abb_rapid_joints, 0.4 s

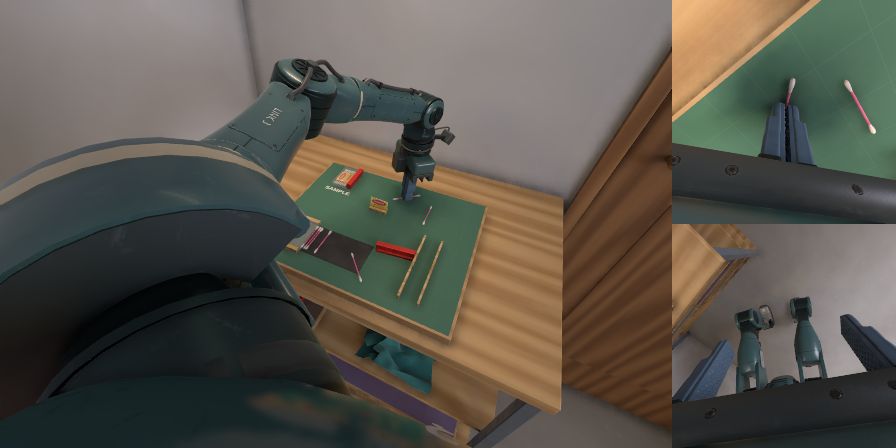R joints 108 36 -84 120 -69 97 -94, 338 -98 261, 0 0 -100, 0 -100 0, 110. L joints 89 51 -113 50 105 -71 -22, 542 493 30, 0 0 -100, -33 -94 0, 2. Torso joints 367. Base. Head 58 43. Camera 73 70 500, 39 62 -68, 85 -53 0
T_ROB_R: MoveAbsJ [108.5,35.7,-84.3,119.7,-68.6,96.5,-94.0], vmax, fine, tool0;
T_ROB_R: g_MoveTo 110.0;
T_ROB_L: MoveAbsJ [88.7,51.1,-113.0,50.4,105.2,-71.5,-22.3], vmax, fine, tool0;
T_ROB_L: g_MoveTo 1.7;
Set_torso [367.2];
Set_base [0.0,0.0,0.0];
Set_head [57.9,43.1];

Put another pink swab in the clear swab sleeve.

T_ROB_L: MoveAbsJ [89.3,51.4,-112.9,50.9,104.9,-72.1,-22.1], vmax, fine, tool0;
T_ROB_L: g_MoveTo 0.0;
Set_base [-0.2,0.0,0.0];
